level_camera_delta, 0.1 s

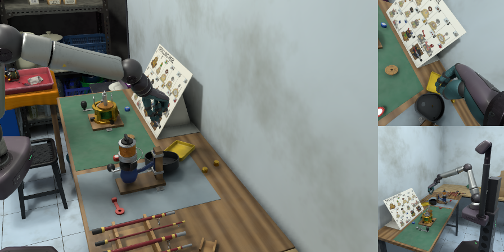R -109 624 1195, 0 100 -1, 63 0 78, 0, tips 15 44 123, 24 53 126, 6 52 125, -10 41 60, -21 40 54. Base. Camera 794, 1 48 88, 100 -3 0

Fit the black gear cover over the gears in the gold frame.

R499503499500506499500t500501500i500500499m500501500r500500501l500500501
